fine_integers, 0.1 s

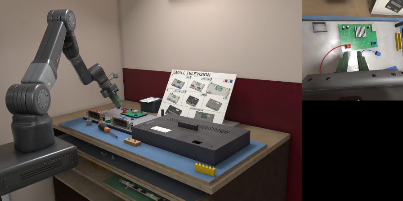R 639 208 93, 37 -33 -87, -6 -94 33, 22. Base. Camera -351 -1060 482, 68 69 -23, 71 -71 -4
63859,20801,9303,27448,118,5435,2248,0,0,0

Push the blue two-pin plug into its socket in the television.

63953,20628,10513,29507,-164,3033,2248,-10,-20,-1
